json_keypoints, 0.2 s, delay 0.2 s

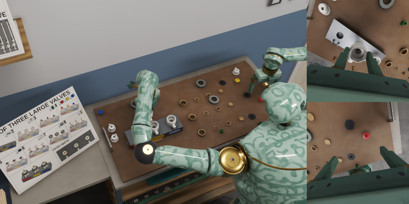R 444 -167 144, 1 0 -100, -17 -99 0, 110. L 512 409 168, 1 -1 -100, 38 -93 1, 44. Base. Camera -325 751 1348, 58 -25 -78, -40 -92 1
{"right": {"points": [443.7, -167.6, 263.9, 455.5, -103.2, 144.2, 433.3, -231.3, 143.7]}, "left": {"points": [511.4, 409.8, 287.8, 524.5, 379.5, 168.1, 500.4, 438.7, 167.6]}, "base": [0.0, 0.0, 0.000]}

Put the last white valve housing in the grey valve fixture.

{"right": {"points": [443.6, -167.5, 264.0, 455.4, -103.2, 144.2, 433.2, -231.3, 143.8]}, "left": {"points": [488.4, 475.2, 256.3, 499.2, 450.3, 136.4, 478.8, 500.2, 136.3]}, "base": [0.0, -0.1, 0.000]}
